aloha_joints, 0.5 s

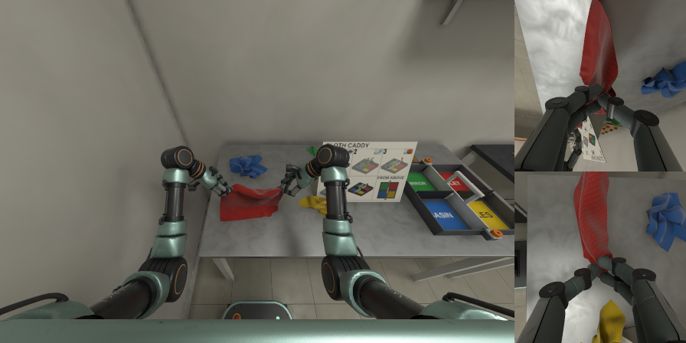R joints 21 -3 101 28 -110 13, 533 -111 993, 14 48 -87, 99 -4 14, 0, tips 0 -9 146, 12 5 147, -12 7 146. L joints 21 0 101 32 -109 -146, 531 119 992, 15 -50 -85, 94 33 -4, 0, tips 0 5 145, 12 -5 148, -12 -6 145. Torso joints 792. Base. Head 0 49. Camera 132 0 1551, 66 0 -75, 0 -100 0
[0.359, -0.004, 1.769, 0.558, -1.902, -2.542, 0.00, 0.000, 0.005, 0.145, 0.012, -0.005, 0.148, -0.012, -0.006, 0.145, 0.373, -0.049, 1.761, 0.485, -1.924, 0.235, 0.00, 0.000, -0.009, 0.146, 0.012, 0.005, 0.147, -0.012, 0.007, 0.146, 0.792, 0.000, 0.000, 0.000, 0.000, 0.849]

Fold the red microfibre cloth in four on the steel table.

[0.286, 0.080, 1.988, 0.774, -1.949, -2.449, 0.00, 0.000, -0.015, 0.134, 0.012, 0.015, 0.137, -0.012, 0.009, 0.138, 0.303, 0.044, 1.971, 0.738, -1.977, 0.396, 0.00, 0.000, 0.015, 0.133, 0.012, -0.014, 0.138, -0.012, -0.009, 0.138, 0.792, 0.000, 0.000, 0.000, 0.000, 0.849]
